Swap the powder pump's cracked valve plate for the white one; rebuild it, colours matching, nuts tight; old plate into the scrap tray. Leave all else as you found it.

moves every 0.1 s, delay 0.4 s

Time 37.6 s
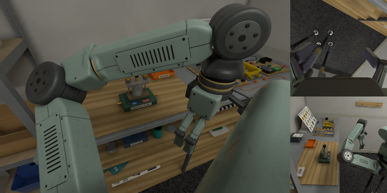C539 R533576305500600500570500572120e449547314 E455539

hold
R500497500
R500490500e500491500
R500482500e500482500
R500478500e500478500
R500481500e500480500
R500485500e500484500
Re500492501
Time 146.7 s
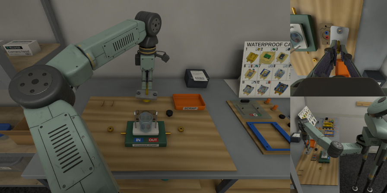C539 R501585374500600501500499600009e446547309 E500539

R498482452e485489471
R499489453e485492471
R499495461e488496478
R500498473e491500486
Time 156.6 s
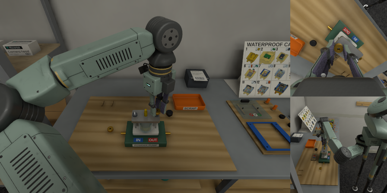C539 R510585335500600500418500443022e432549296 E500539

R500501500500561500500e500499499
R500501500500560500500e500496497
R500501500500559501500e500500500
R500501500500559500500e500502501
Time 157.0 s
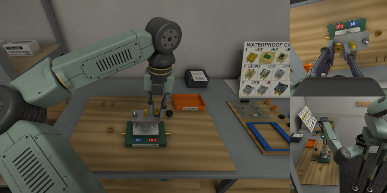C539 R510585335500600500404500529022e432550297 E500539

R500501500500559500500e500499499
R500501500500561500500e500500500
R500501500500559500500e500503502
R500501500500560500500e500500500
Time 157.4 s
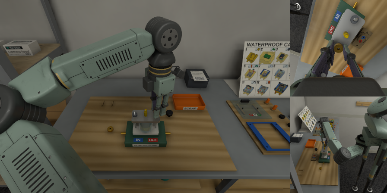C539 R510585335500600500462500592022e432550296 E500539

R500501500500560500500e500500500
R500501500500559500500e501499500
R500501500500560500500e500500500
R500501500500560500500e500498499
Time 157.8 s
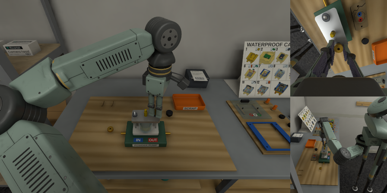C539 R510585335500600500548500588022e432550297 E500539

R500501500500560500500e500500500
R500501500500561500500e501504503
R500501500500561500500e500508505
R500501500500555500510e500507504
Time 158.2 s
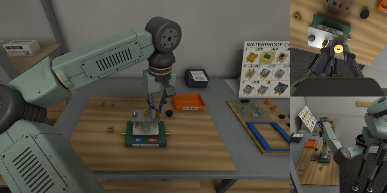C539 R510585335500600500598500519022e432550297 E500539

R500500500500536500507
R500499500500508500500
R501497500500477500500
R500495500500453500500e501471483
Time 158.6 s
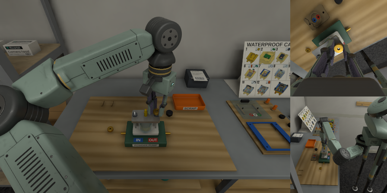C539 R510585335500600500576500435022e432551297 E500539

R500494500500442500500e502464477
R500494500501441500500e502478486
R500497500500440500500e500492494
R500499500500440500500e500494496
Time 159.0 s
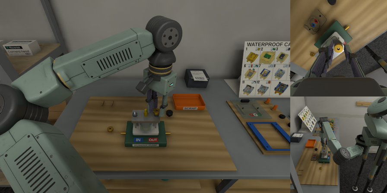C539 R510584335500600500579500439029e433551297 E500539

R500500500500439500500e500497497
R500500500500441500500e499502500
R500500501500439500500e499505503
R500500501500439500500e499500500
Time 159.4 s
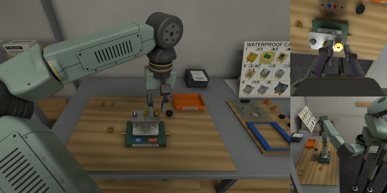C539 R510582335500600500597500523029e433541291 E500539

R500500500501441500500e499498498
R500500499500439500500e499499498
R500500500500439500500e500501500
R499500500500441500500e500502501
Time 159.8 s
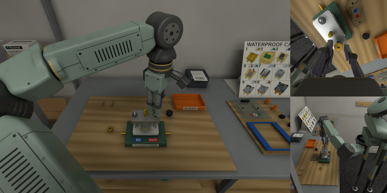C539 R510582335500600500544500590029e434540291 E500539

R500500500500439500500e500498498
R500500500500440500500e500497498
R500500500500440500500e500501501
R500500500500441500500e499505503
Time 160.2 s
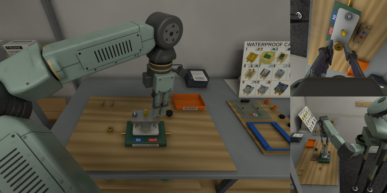C539 R510582335500600500458500591029e433540290 E500539

R500502500500440500500e499502501
R500503500500440500500e500496497
R500505499500440500500e500498498
R500507499500443500485e498507503
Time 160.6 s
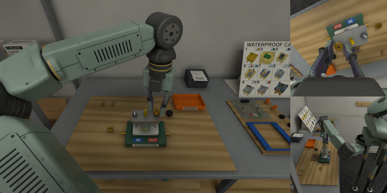C539 R510582335500600500403500524029e433540290 E500539

R500505500500464500500e498509505
R500502501500491500500e499507505
R500501500500523500500
R500500500500547500500
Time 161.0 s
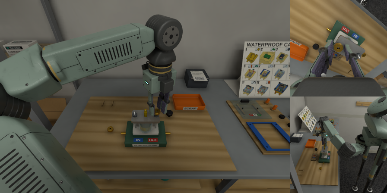C539 R510584335500600500420500440029e433540290 E500539

R500500500500558500500e500523515
R500501500500561500500e500512507
R500500500500560500500e500503502
R500500500500560500500e500498499
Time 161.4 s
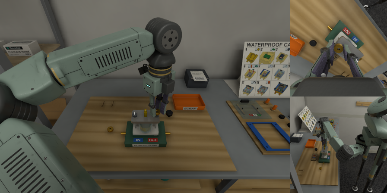C539 R510585335500600500418500442023e432544293 E500539

R500500500500560500500e500499499
R500500500500561500500e500504502
R500500500500560500500e500501501
R500500500500560500500e500498499
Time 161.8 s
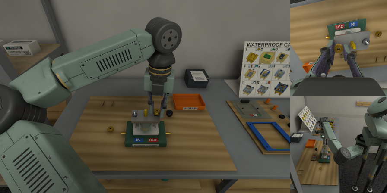C539 R510585335500600500404500527022e432550296 E500539

R500500500500560500500e500497498
R500500500500560500500e501500500
R500500500500561500500e500500500
R501500500500561500500e500499500
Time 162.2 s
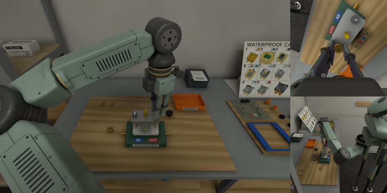C539 R510585335500600500461500592022e432551297 E500539

R501500500500561500500e500502502
R501500500500561500500e500501501
R500500500500561500500e500499499
R500500500500561500500e500501501
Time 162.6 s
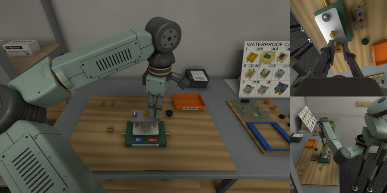C539 R510585335500600500546500589022e432550296 E500539

R500500499500561500500e500500500
R500500499500561500500e500498499
R500500499500561500500e500509505
R500500499500556500500e501515509
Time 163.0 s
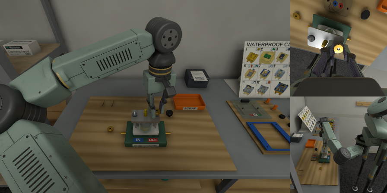C539 R510585335500600500598500519022e432550297 E500539

R500500499500536500500e500509505
R500500499500513500500
hold
hold
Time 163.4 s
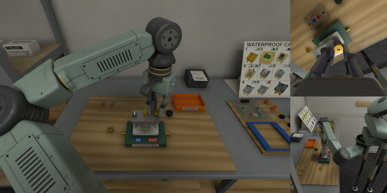C539 R510585335500600500577500436022e432552297 E500539

R500500499500500500510
R500499499500496500507
R500497499500475500500
R500495500500453500500e500472483
R500494501500442500500e502465479
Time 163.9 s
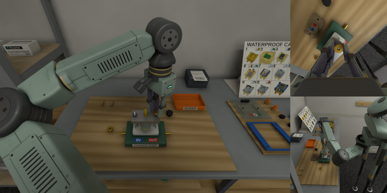C539 R510585335500600500561500421022e433554299 E500539

R500494500500439500500e503469480
R500496500500441500500e501486490
R500499500500441500500e500498498
R500500501500440499500e499501500
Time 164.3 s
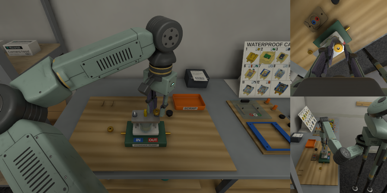C539 R510584335500600500585500447029e433548296 E500539

R500500501501440500500e499502501
R499500500500439500500e500498498
R500500500500439500500e500498498
R500500500500439500500e499501500
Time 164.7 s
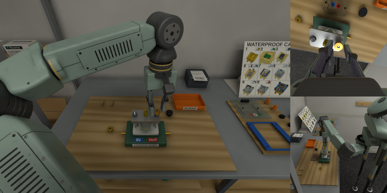C539 R510582335500600500594500533029e434540291 E500539

R500500500500441500500e499505503
R500500500500439500500e499501500
R500500500500439500500e500499499
R500500500500441500500e500498498
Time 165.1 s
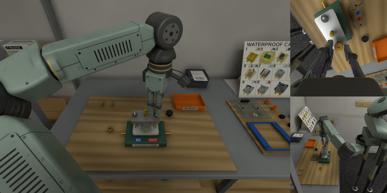C539 R510582335500600500533500595029e434540290 E500539

R499500500500439500500e500499499
R499500500500441500500e499502501
R500501499500440500500e500500500
R500502500500440500500e500499499
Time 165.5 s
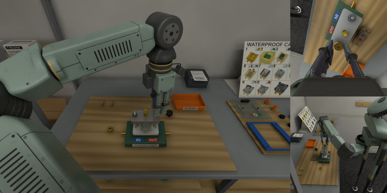C539 R510582335500600500448500586029e433540291 E500539

R500503500500440500500e500500500
R500505500500440500500e499503501
R500507500500444500484e499503501
R500505500500465500500e500502501
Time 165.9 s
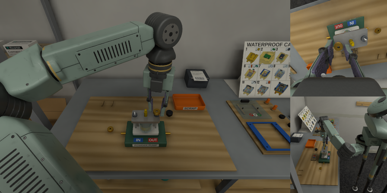C539 R510583335500600500401500513029e433540290 E500539

R500502500500490500500e500504503
R500501500500523500500
R501500500500548500500
R501500500500559500500
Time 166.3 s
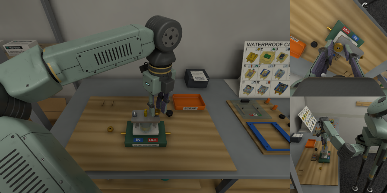C539 R510585335500600500426500433029e433541290 E500539

R500500500500560500500e500515510
R500500500500561500500e500501501
R500500500500560500500e500497498
R500500499500561500500e500502501
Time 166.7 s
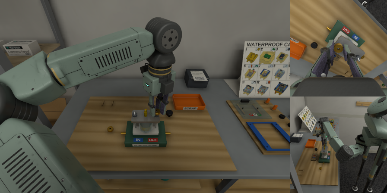C539 R510585335500600500412500452022e432546294 E500539

R500500499500561500500e500502501
R500500499500561500500e501499500
R500500499500560500500e501501501
R500500499500560500500e501502502
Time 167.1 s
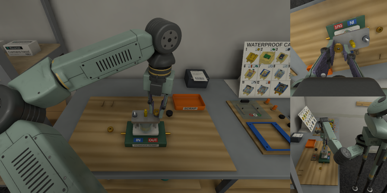C539 R510585335500600500407500537022e432550296 E500539

R500500499500560501500e501499500
R500500499500560501500e500495497
R500500500500559500500e500498499
R500500500500561500500e500501501
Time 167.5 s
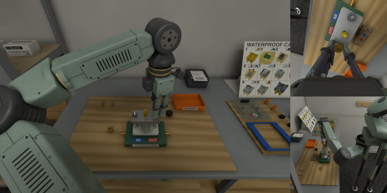C539 R510585335500600500472500596022e432551296 E500539

R500500500500560500500e500500500
R500500500500560500500e500500500
R500500500500560500500e500503502
R500500500500560500500e500501501
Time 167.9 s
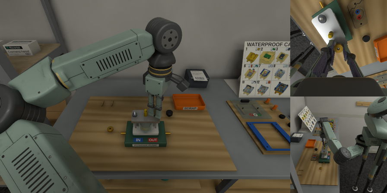C539 R510585335500600500556500583022e432550296 E500539

R500500500500560500500e500499499
R500500500500559500500e501504503
R500500500500556500500
R500500500500535500500
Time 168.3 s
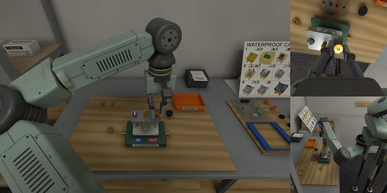C539 R510585335500600500600500507022e432551297 E500539

R500500500500514500500
hold
hold
R500500500500499500510
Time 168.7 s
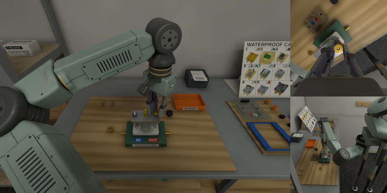C539 R510585335500600500571500429022e432554299 E500539

R500499500500495500508
R500497500500475500500e499483490
R500495500500453500500
R500493500500443500500
